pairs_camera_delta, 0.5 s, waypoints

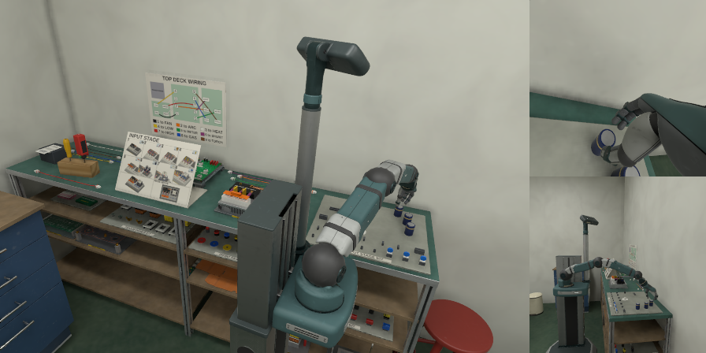R 626 119 1547, -15 81 57, 79 -25 56, 41, tips 15 19 124, 23 75 125, 6 75 125. Base. Camera 867, 4 -89 -45

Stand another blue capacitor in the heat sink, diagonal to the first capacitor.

position x=+0 y=+20 z=+14 rotation rx=+0.0 ry=-0.1 rz=+0.0 grip=+7 thumb thumb_x=+0 thumb_y=-3 thumb_z=+0 index index_x=+0 index_y=+3 index_z=+0 middle middle_x=+0 middle_y=+3 middle_z=+0 | base forward=+0 left=+0 turn_left=+0.0
